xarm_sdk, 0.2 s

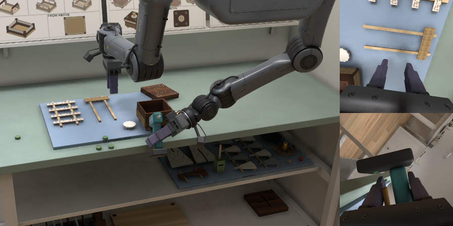R 169 212 828, -13 91 -39, -78 15 61, 51. L 502 252 877, 1 -2 -100, 100 -6 1, 39. Base. Camera -1166 676 1630, 83 -33 -44, -35 -94 4
right.set_servo_cartesian([168.9, 212.3, 827.8, 122.4, 43.9, -148.4])
right.set_gripper_position(463)
left.set_servo_cartesian([501.6, 252.4, 877.1, 179.5, 0.9, 86.6])
left.set_gripper_position(353)
base.move(0.0, 0.0, 0.0)

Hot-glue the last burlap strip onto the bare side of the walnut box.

right.set_servo_cartesian([169.3, 215.0, 826.8, 122.6, 43.8, -148.3])
right.set_gripper_position(439)
left.set_servo_cartesian([544.2, 285.0, 861.0, 179.9, 1.4, 87.9])
base.move(0.0, -0.2, 0.0)
